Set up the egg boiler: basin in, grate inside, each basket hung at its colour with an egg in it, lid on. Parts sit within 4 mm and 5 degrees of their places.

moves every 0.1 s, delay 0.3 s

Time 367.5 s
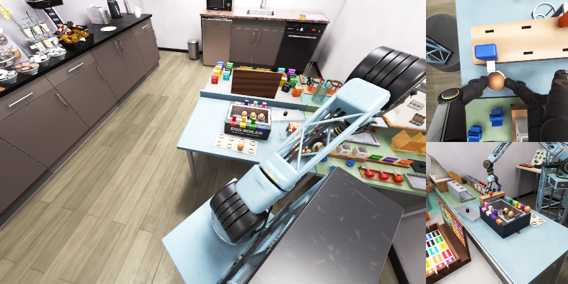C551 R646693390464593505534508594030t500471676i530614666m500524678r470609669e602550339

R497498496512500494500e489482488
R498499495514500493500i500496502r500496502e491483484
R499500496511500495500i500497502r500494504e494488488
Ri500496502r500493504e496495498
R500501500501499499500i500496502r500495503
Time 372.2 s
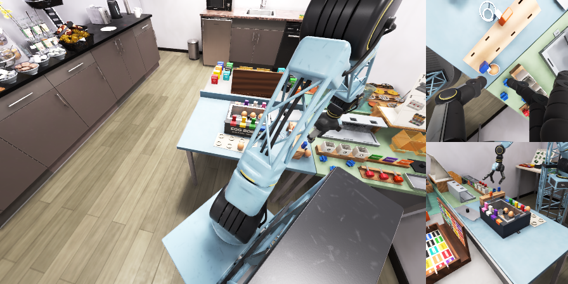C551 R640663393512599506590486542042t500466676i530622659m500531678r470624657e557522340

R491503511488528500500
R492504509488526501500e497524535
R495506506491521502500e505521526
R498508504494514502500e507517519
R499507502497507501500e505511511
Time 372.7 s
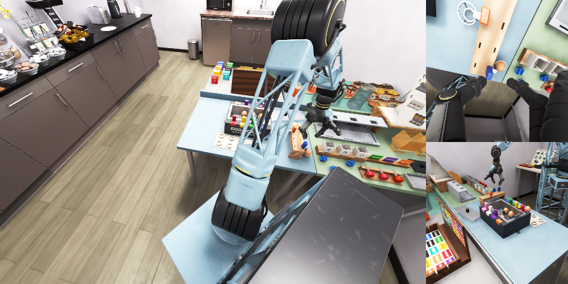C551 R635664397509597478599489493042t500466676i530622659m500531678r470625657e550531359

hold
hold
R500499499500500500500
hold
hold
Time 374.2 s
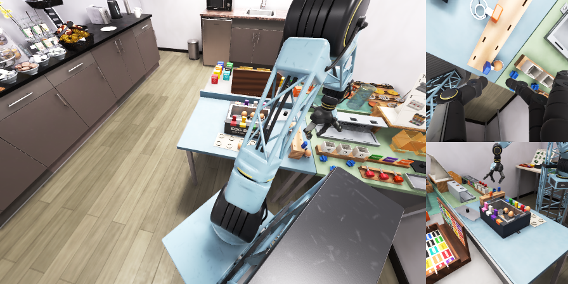C551 R640661393510600499590492543038t500468676i530621660m500530678r470625657e557522342

R507517494507476506500
R506524495507476507500
R505536496506475508500
R504548497505473508500
R503547499504478507500
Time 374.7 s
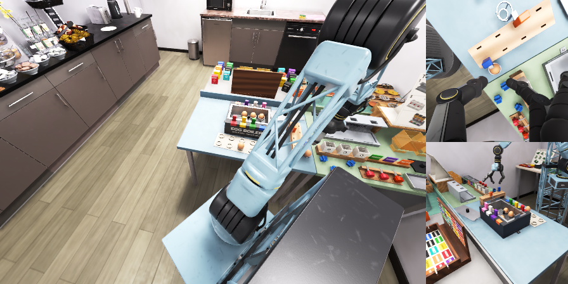C551 R643667390498599512566492575038t500468676i530625657m500530678r470625657e572524332

R501534499503485505500
R499517499502492503500
hold
hold
hold
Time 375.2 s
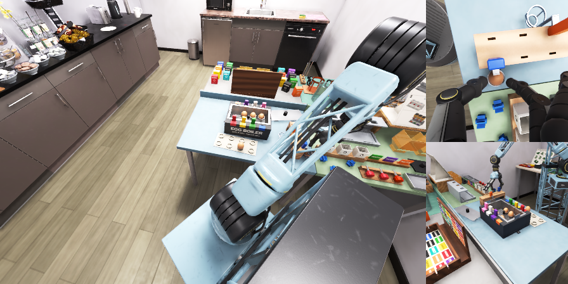C551 R644687389482597515537493593038t500468676i530625657m500530678r470625657e591536331

R500500500
hold
hold
R500506500
R500513501501499500500
R500515501
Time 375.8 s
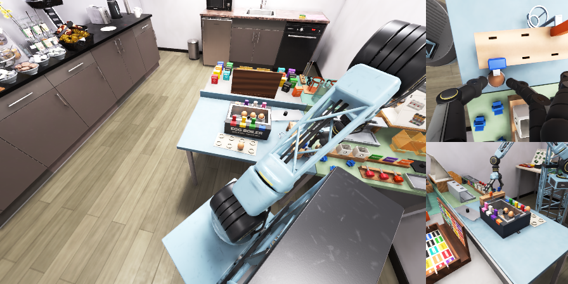C551 R644687389483597515538493592038t500468676i530625657m500530678r470625657e591536331

R499513500
R499507500
hold
hold
hold
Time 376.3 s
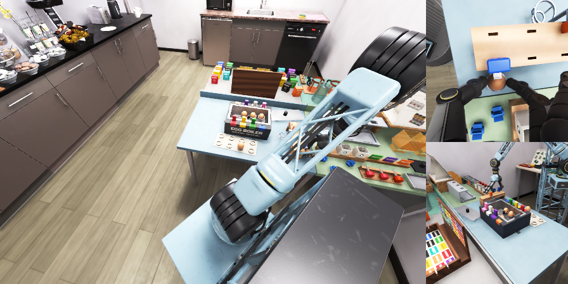C551 R644693390482597516537492593038t500468676i530625657m500530678r470625657e594539333

R500500500
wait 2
Rt500503500m500497500
Rt500505500m500496500
Rm500496500
Rt500499500m500500501
Rt500502499i500499501m500496499r500499501
Rt500505498i500493506m500491497r500496503
Rt500508498m500488496r500491507
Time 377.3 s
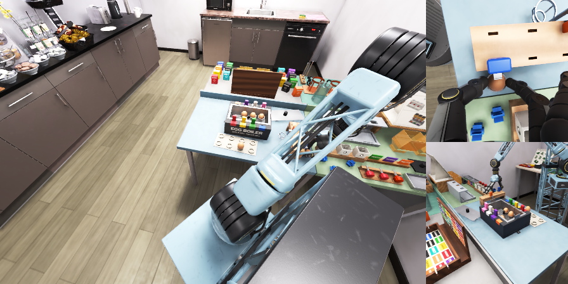C551 R644693389482597516537492593034t500471676i530625657m500528678r470625657e594539332

Ri500493506
R500499500i500492506m500489497r500492506
R501498500500500501500t500507498i500492506r500492506
R502498499501500505500i500492506r500492505e505505501
R503499499501500510500i500492505r500492505e511511504
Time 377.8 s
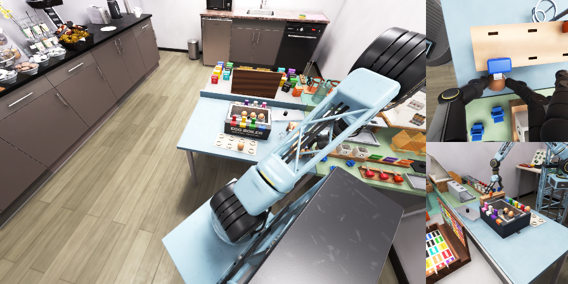C551 R644693390482597516537492593031t500472675i530617664m500526677r470616664e594539332

R504500499502500512500i500492505r500492505e515516506
R504501499502500513500i500493504r500492505e515518507
R503501499502500510500i500492504r500492505e513516506
R501502500501500505500r500492504
R500502500500498502500i500494503
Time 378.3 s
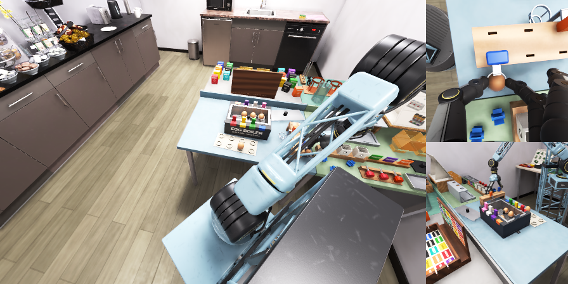C551 R645692389469593518538495593031t500472675i530606671m500526678r470605671e599545335

R500501500500493500500i500495502
R500501501500492500500i500495502r500497501
hold
R500501499500504500500
R499501498500514500500e492494503
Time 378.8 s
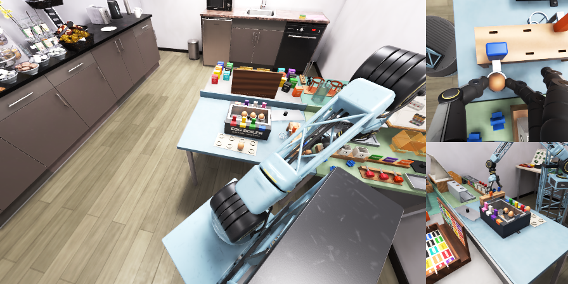C551 R645693389461591516531497595031t500472675i530596676m500526677r470596676e602549336

R499500498500516500500e489493507
hold
R500500500500500500500
R500500501500493500500
R500500501500492500500
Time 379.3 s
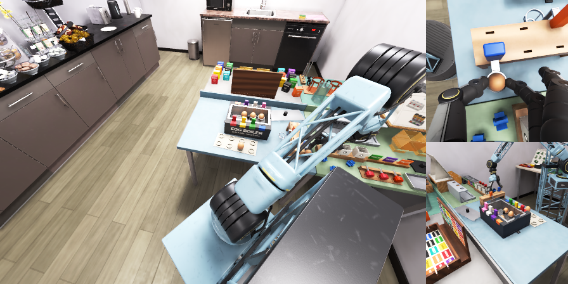C551 R646693389463591521545497589031t500472675i530594676m500526678r470594676e599547338

hold
hold
hold
hold
R500499500
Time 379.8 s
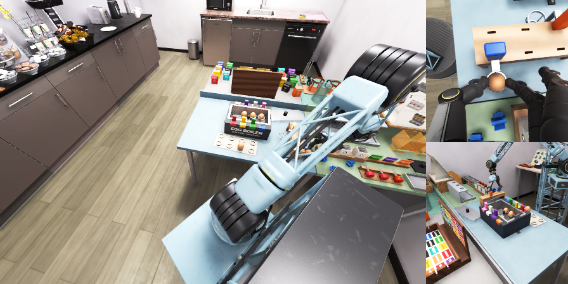C551 R645693389462591519538497592031t500472675i530594676m500526678r470594676e600548339

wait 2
Rt500505499m500492498
Rt500502499m500497499
Rt500499500m500501500
hold
Rt500499500m500501500
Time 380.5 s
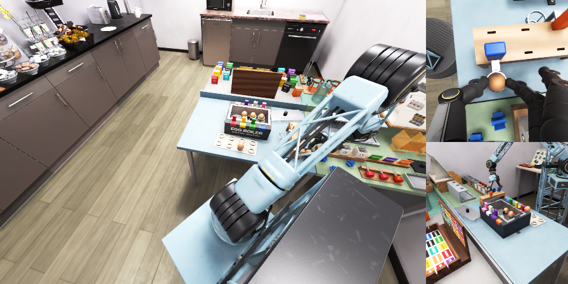C551 R645693389462591519538497592032t500471675i530594676m500527678r470594676e600548339

Rt500499500m500501500
Rt500497500m500503500
hold
Ri500504498r500504498
Rt500498500i500515492r500515492
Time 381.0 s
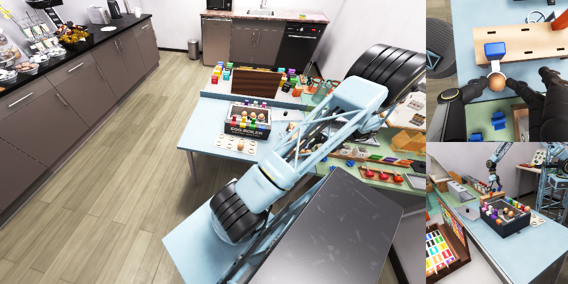C551 R645693389462591519538497592037t500469675i530594676m500530678r470594676e600548339

R500499500i500517491r500520489
R500492500i500516490r500520488
R499482500500501499500i500515490r500516488
R499468499499507496500i500513491r500511491
R498459499497514493500i500510492
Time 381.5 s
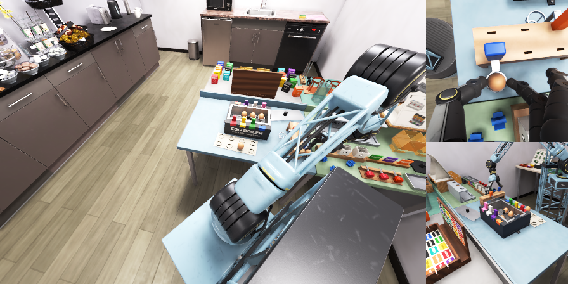C551 R645691389462591519539497592041t500467676i530612667m500531678r470615665e599547338

R496453501495521491500r500504497
R495453502494526489500i500503497
R494463504493526489500
R493478505492524491500
R493489507492522492500i500505496
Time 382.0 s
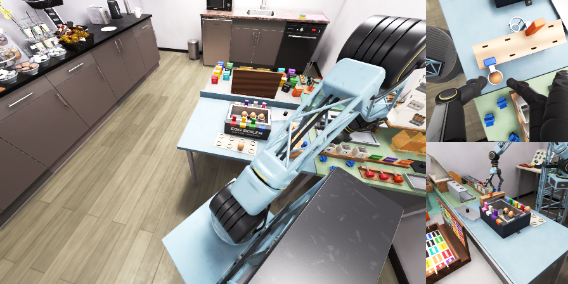C551 R645671389481596522564496577041t500467676i530620661m500531678r470625657e579530335

R492493507491521492500
R491496506490520493500i500503497
R491500508490520494500
R492501509490521495500
R491500509489522496500
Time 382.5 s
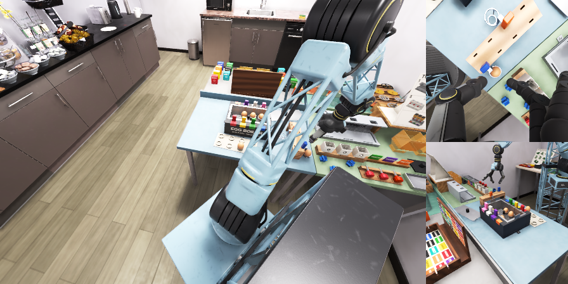C551 R641663392504600508591493542041t500467676i530625657m500531678r470625657e560523341

R491501509488522496500e480514531
R491503510487523497500e491515526
R491504509486525498500e503517523
R493506508487523499500e508519522
R496509506490517500500
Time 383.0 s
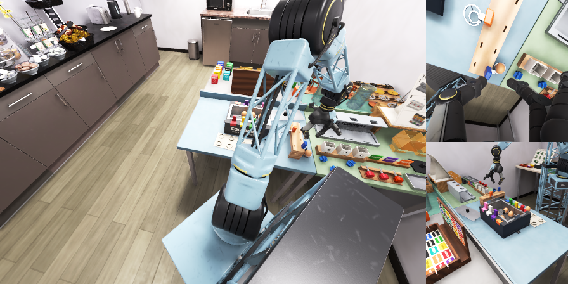C551 R636663397509598485600491502041t500467676i530625656m500531678r470624657e549529356

R497508503494511501500
R498504501
hold
hold
hold
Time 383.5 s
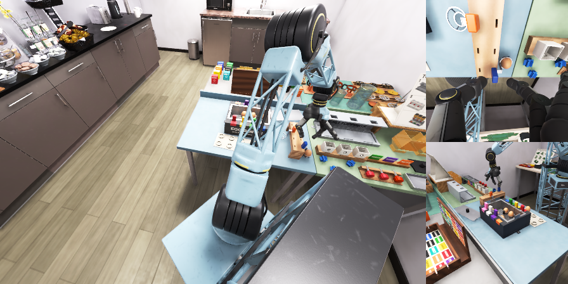C551 R634666398504596471597490480041t500467676i530625656m500531678r470624657e551536365

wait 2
R500501497505500499500t500502500m500497500
R499503494509500498500t500506500m500494500
R498502491511500497500t500509500m500491500
R497503493512500497500t500504500m500495500
R498503492513500497500t500504500m500495500
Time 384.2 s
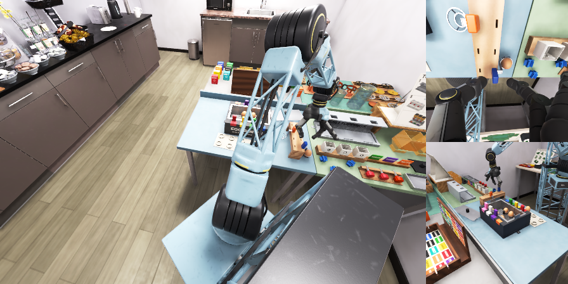C551 R634667397505597477597490480037t500468676i530625656m500529678r470624657e551533362

R498503491513500497500t500501500i500499501m500499500
R498504492513500497500t500503499i500497503m500494498r500498501
R498505493512500497500t500502500i500500501m500499500r500500499
R499507493510500498500t500501500m500498500r500500499
R498510494508500499500t500503499i500499501m500496499r500498502
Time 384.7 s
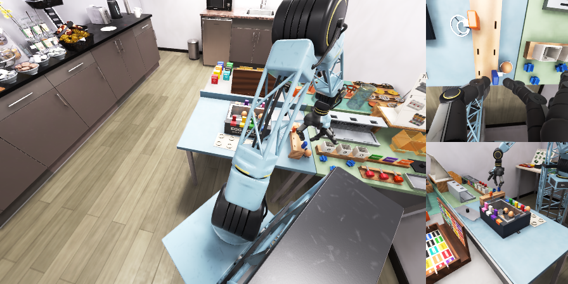C551 R633669394510599497597489478025t500474675i530625657m500522678r470624657e551524349

R499514497t500501501i500500499m500500501r500501499
R500513499t500501500m500498500r500501500
R500509500t500503499i500499501m500495498r500497503
Rt500500501i500505496m500502500r500501499
Rt500500501i500505496m500503501
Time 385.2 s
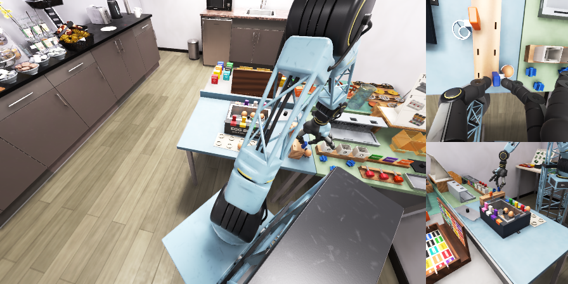C551 R633674392513599511597490476019t500476675i530622659m500519677r470623658e555523344

Rt500499501
hold
hold
Rt500504500m500497500
R499500500t500505500m500495500
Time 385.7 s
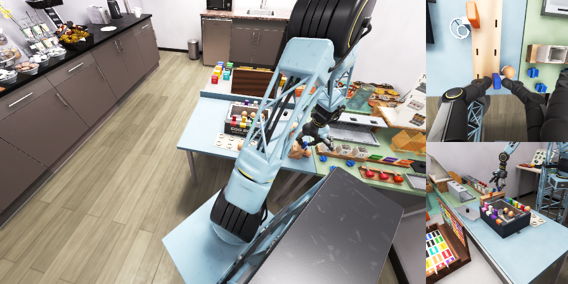C551 R633676392513599511597490476021t500477676i530625657m500521678r470624657e556523344

Rt500505500m500495500
Rt500505500m500495500
Rt500501500m500499500
Rt500503499i500497502m500495498r500497503
Ri500495504r500495504
Rt500504499i500493506m500493498r500494505
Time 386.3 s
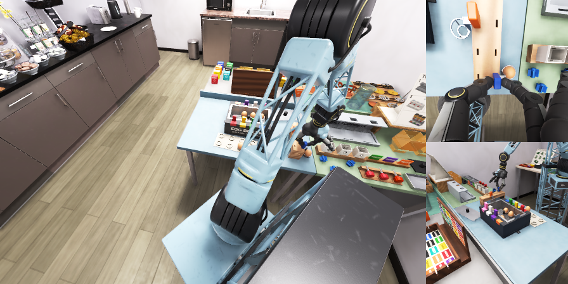C551 R633676392513599511597490476013t500481676i530625657m500517679r470625657e556523344

Ri500493506r500493506
Ri500492506m500494498
Rr500494505
R500499500t500507497m500489496r500494504
Rt500512495i500495503m500482492r500494504
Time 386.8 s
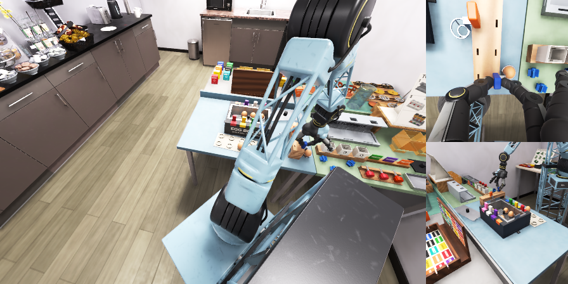C551 R633676392513599511597490476012t500481676i530616664m500516678r470617663e556523344

R500497500t500515494i500492505m500477490r500493505
R500494500t500515494i500492505r500492505
R500491500i500492505r500492505
R500490500i500492505r500493504
R500488500i500492504r500494503
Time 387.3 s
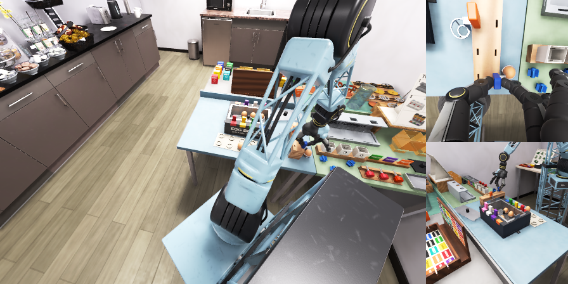C551 R632675392513599511597490476010t500482676i530608669m500515678r470609669e555523343

R500487500
R500486500500500499500t500514494m500477490r500496502
R500485500i500497501r500496502
R499488500500500500500
R500494499
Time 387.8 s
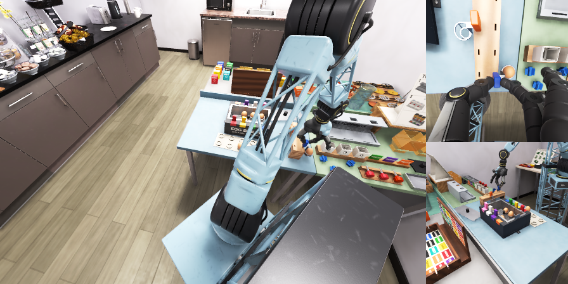C551 R633669392513599511597490476010t500483676i530597675m500516678r470599674e552520341

Rr500498501
R500500500
hold
hold
hold
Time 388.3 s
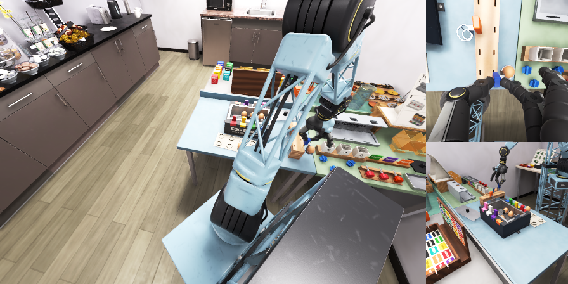C551 R633665392513599511597490476009t500483676i530595676m500516678r470595676e551519339

R500491500500497500500
R500482500500494500500
R500470499500490500500
R499462500500486500500
R494453505500480500500
R485450512500474500500
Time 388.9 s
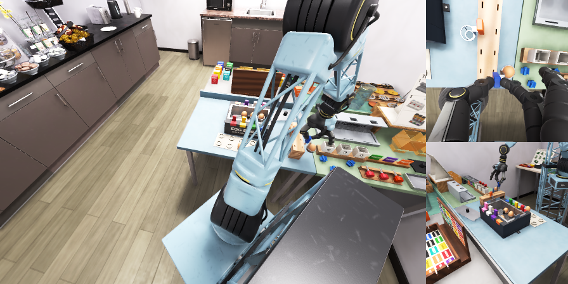C551 R633658392512599512598490485009t500483676i530595676m500516678r470595676e549517335

R470460524500469500500
R458475534500466500500
R451489542500465500500
R448496544500466500500
R446500544500467501500
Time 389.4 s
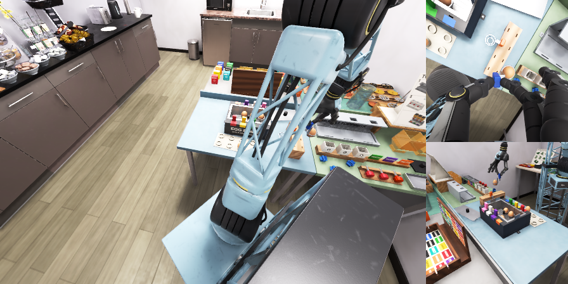C551 R618636404504598517591489540009t500483676i530595676m500516678r470595676e543511323

R446501545500467501500e501504512
R447503545500466500500
R450507542500467500500
R462522532500471501500
R478537519501477501500
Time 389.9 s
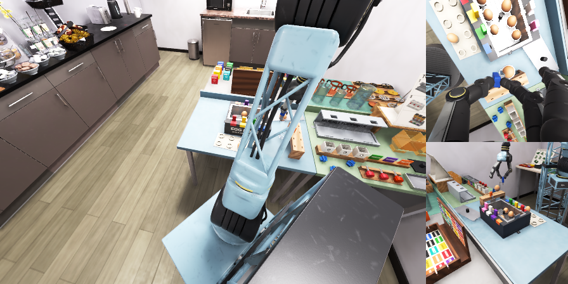C551 R592636425495599516555489583009t500483676i530595676m500516678r470595676e541512329

R492543507501487501500
R497539500
R499529498
R501520497
R501510498
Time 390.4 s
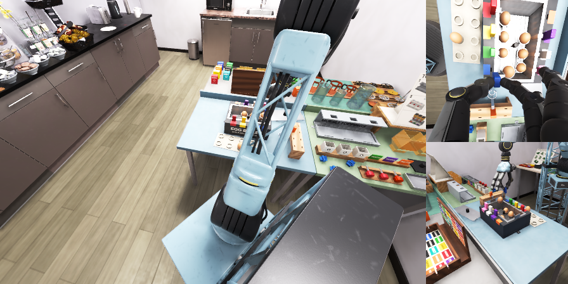C551 R580654434489599513523490597009t500483676i530595676m500516678r470595676e546519341

hold
hold
hold
R500500500
hold
hold
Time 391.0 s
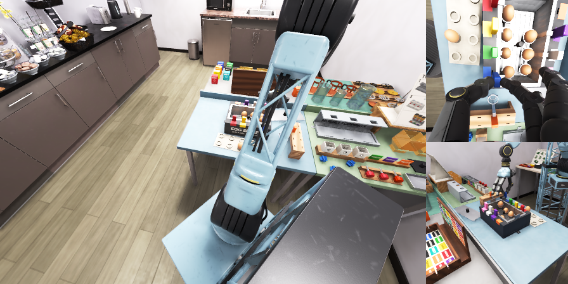C551 R580659434489598514524489597009t500483676i530595676m500516678r470595676e547520343

hold
R499502498
R499505497
R499507497500500501500
R499506498
R500504499
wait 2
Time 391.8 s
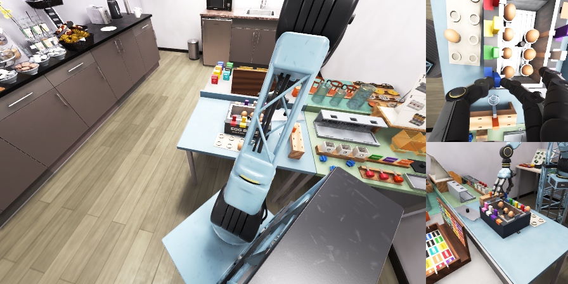C551 R580662433488598513524490597009t500483676i530595676m500516678r470595676e548520343

hold
R500500499
R500502500
R500504500
R500505500
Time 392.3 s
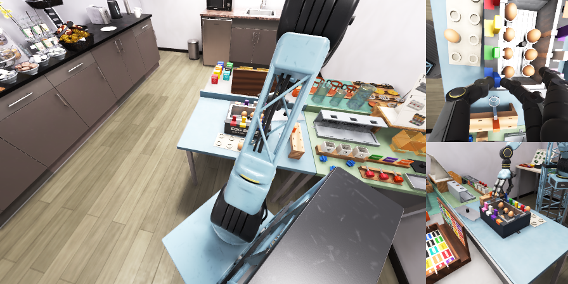C551 R580662433488598513524490597009t500483676i530595676m500516678r470595676e548521344

R500504500
R500504500
R500504500
R500504500
R500504500
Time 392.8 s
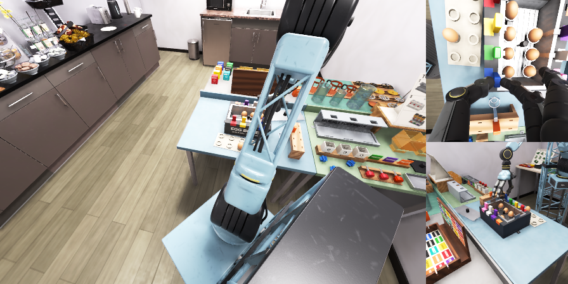C551 R580665433488598513524490597009t500483676i530595676m500516678r470595676e549522345

R500504500
R500504500
R500504500
R500503500
R500502500
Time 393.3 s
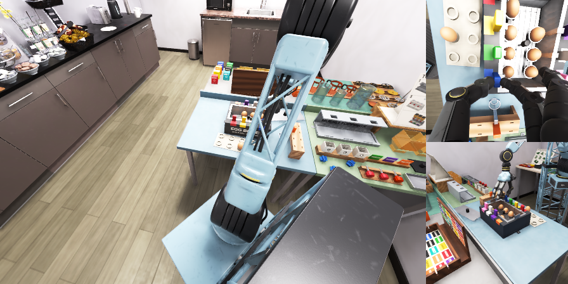C551 R580667433488598513524490597009t500483676i530595676m500516678r470595676e549522346

R500502500
R500502500
R500500500
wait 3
R500500500
hold
Rt500510496m500481491
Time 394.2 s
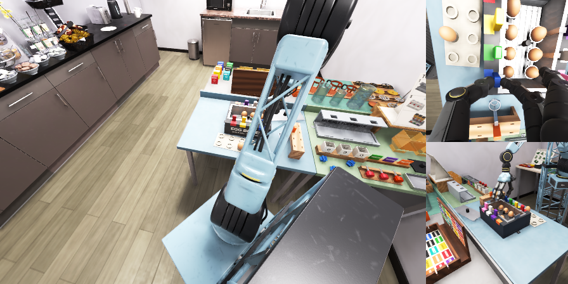C551 R580668433488598513524490597009t500483675i530595676m500516678r470595676e550523347

Rt500504498m500492497
Rt500499500m500500501
Rm500501500
Rm500501500
Rt500499500
Rt500497500m500502499
Rt500496500m500503499
hold
Ri500510495r500510495
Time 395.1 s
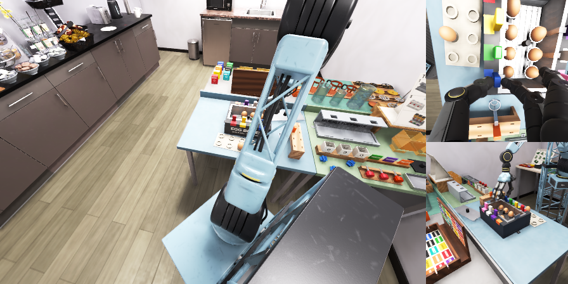C551 R580668433488598514524490597015t500480676i530595676m500519678r470595676e550523347

Ri500519489r500517491
Ri500520489r500522486
Ri500519487r500518487
Ri500512491
Ri500508493m500499500r500508493
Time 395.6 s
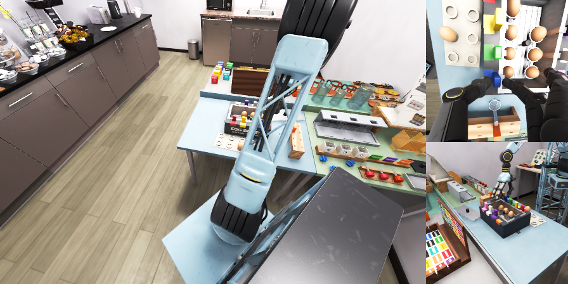C551 R580668433488598514524490597020t500478676i530610668m500521678r470612668e550523347

R500499500t500498500i500505496m500501500r500508493
R500491500t500494500m500505500
R499482499500499500500t500491500m500509500r500507494
R491476493500493501500t500489500m500511500r500503497
R481476485499485503500t500491500m500509500r500505496
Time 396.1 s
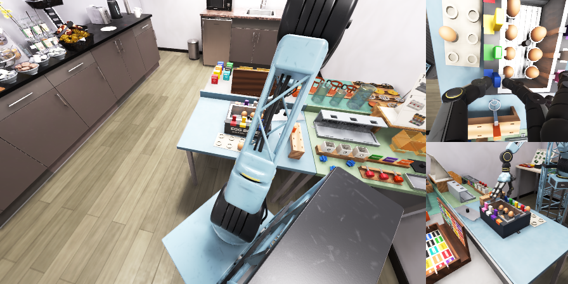C551 R580666433488598514524490597025t500475676i530624657m500523678r470620661e549522346

R468485474498477504500
R457494466498471505500
R450500462497468506500
R450504462496467506500i500500499
R455516467495466506500
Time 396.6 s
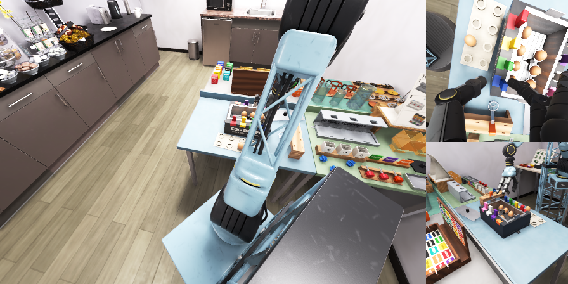C551 R564658420479598505486492599046t500465676i530624657m500534678r470623659e546516336

R461529472494466505500i500501499
R474541482494470504500
R486547491495475503500
R495540497496483503500
R499528500498490501500
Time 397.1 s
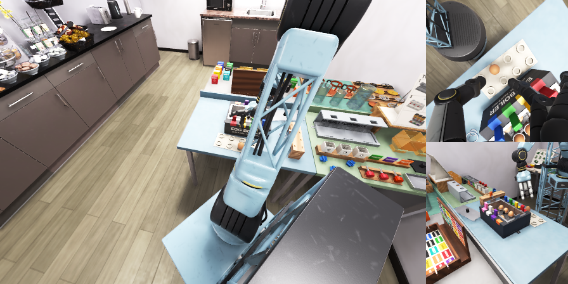C551 R545671405474595482434496575046t500464676i530625656m500534678r470623659e546518340

R500513500500495500500
R499504500
hold
hold
hold
